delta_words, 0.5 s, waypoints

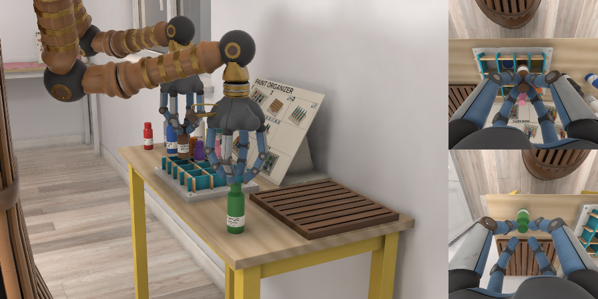R 27 383 1151, 0 100 0, 33 0 94, 37, tips 0 -29 179, 28 0 179, 0 28 179, -28 0 179. L -124 363 1514, 0 100 0, -94 -1 34, 20, tips 0 20 178, 19 0 179, 0 -20 179, -20 0 179. Base. Camera 1351, 0 27 96, 100 0 0

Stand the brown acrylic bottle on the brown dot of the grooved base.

R left 1 away 1 open 1t500500500i500500500m500501500r500500500 L right 1 down 7 near 3 tipaway 0 close 15t500487493i482502490m500519489r519499490 B500500500
